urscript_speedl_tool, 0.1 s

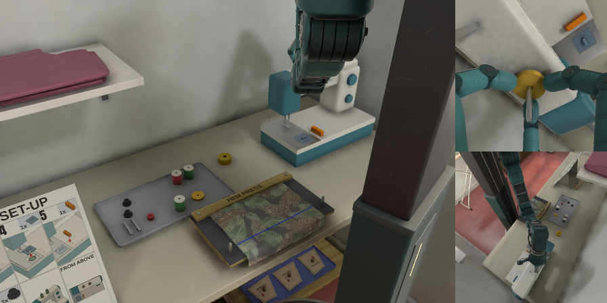R 260 497 1268, -4 100 -1, -56 -3 -83, 31, tips 0 -26 136, 20 12 137, -19 11 137. Base. Camera 771, -1 55 83, 100 2 0

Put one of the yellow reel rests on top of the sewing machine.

speedl(in_tool([0.001, -0.001, 0.009, 0.00, 0.00, 0.00]), a=5)
rq_move(227)
set_thumb([0.000, 0.000, 0.000])
set_index([0.000, 0.000, 0.000])
set_middle([0.000, 0.000, 0.000])
set_base([0.000, 0.000, 0.00])
